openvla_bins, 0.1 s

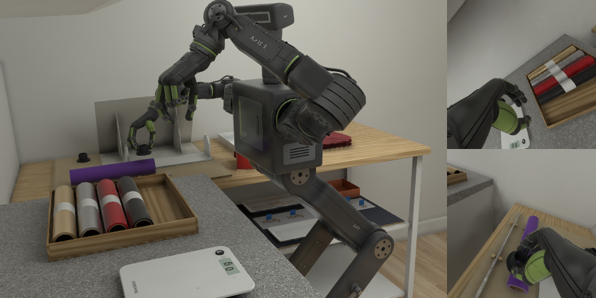R -295 -8 1704, 11 99 -10, -96 8 -27, 30, tips 15 24 124, 21 69 125, 4 69 125, -12 63 122, -27 65 109. L -95 -71 999, 5 96 28, 92 -15 35, 26, tips 15 -26 124, 24 -67 125, 6 -67 125, -10 -40 66, -21 -39 60. Base. Camera 579, -5 -96 -28

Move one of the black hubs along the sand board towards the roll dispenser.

141 129 130 126 106 122 41 128 128 128 128 128 128 128 128 128 128 128 128 128 128 128 128 128 128 128 128 128 69 128 128 128 128 128 128 128 128 128 128 128 128 128 128 128 128 128 128
